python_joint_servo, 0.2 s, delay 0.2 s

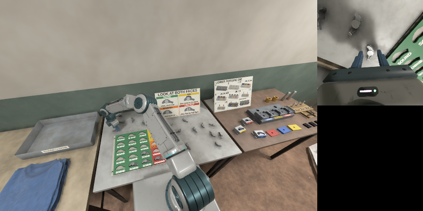R joints -11 72 42 66 -48 59 -68, 611 342 28, 0 0 -100, -82 -57 0, 42. Torso joints 570. Base. Camera 4 130 787, 71 -18 -68, -24 -97 0
arm.servo_j([-0.195, 1.251, 0.730, 1.159, -0.836, 1.024, -1.188])
arm.gripper.move(0.042)
torso.move(0.570)
base.move(0.000, 0.000, 0.000)

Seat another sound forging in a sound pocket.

arm.servo_j([-0.199, 1.264, 0.723, 1.156, -0.841, 1.010, -1.186])
